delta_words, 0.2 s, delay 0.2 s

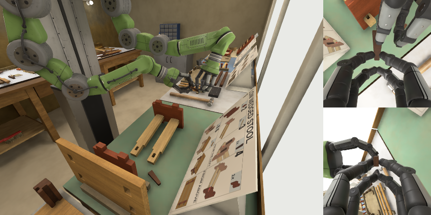R 134 302 693, 86 51 10, -48 86 -19, 9, tips 18 -13 147, 18 11 147, -18 8 147, -18 -7 147. L 193 319 690, -34 93 -13, -34 1 94, 7, tips 18 11 146, 18 -12 146, -18 -5 145, -18 5 145. Base. Camera 485, -2 52 85, 100 4 0

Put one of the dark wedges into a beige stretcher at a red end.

R right 0 close 9t500533480i500454466m500459467r500542466 L right 0 close 7t500483492i500522488m500521488r500479488
